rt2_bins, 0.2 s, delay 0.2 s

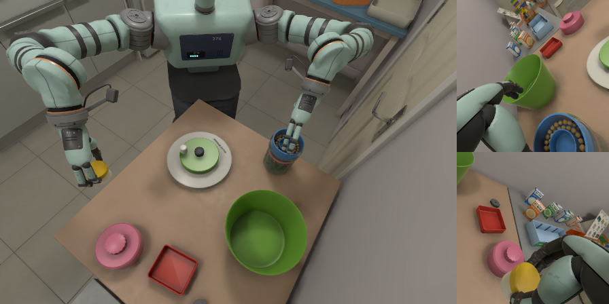R 626 -310 203, 0 0 -100, 100 -5 0, 38, tips 13 14 104, 18 65 105, 3 65 105. L 573 165 187, 0 0 -100, -86 51 0, 81, tips 13 31 89, 18 -110 90, 3 -110 91. Base. Camera 900 -104 687, -49 16 -86, 18 98 8

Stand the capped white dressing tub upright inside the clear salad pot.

0 128 129 129 127 127 129 180 128 128 128 128 128 128 128 128 128 128 128 128 128 128 128 0 128 128 128 128 128 128 128 128 128 128 128 128
